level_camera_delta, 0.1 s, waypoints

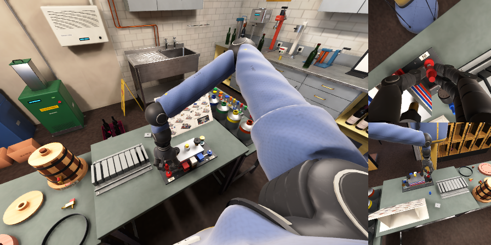R -91 672 381, 0 100 0, -99 0 16, 14, tips 0 -18 176, 15 18 178, -15 18 178. Base. Camera 775, 0 67 74, 100 0 0

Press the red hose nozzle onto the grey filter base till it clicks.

R502512499500502500486t500518492i500486495m500486495 B500500500
